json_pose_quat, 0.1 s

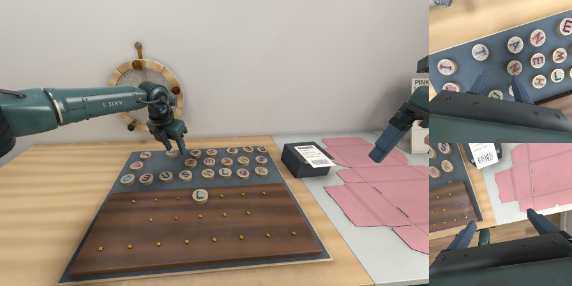R 352 -382 229, 14 -1 -99, 0 -100 1, 110. L 620 90 81, 23 -14 -96, -50 -87 1, 49. Base. Camera 119 -7 414, 85 -6 -53, -7 -100 0
{"right": {"position": [0.352, -0.382, 0.229], "rotation": [0.006, 0.998, -0.002, 0.068], "gripper": 0.110}, "left": {"position": [0.620, 0.090, 0.081], "rotation": [0.038, 0.958, -0.254, 0.130], "gripper": 0.049}, "base": [0.000, 0.000, 0.000]}

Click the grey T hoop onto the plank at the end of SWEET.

{"left": {"position": [0.663, 0.110, 0.077], "rotation": [0.035, 0.964, -0.207, 0.163]}}
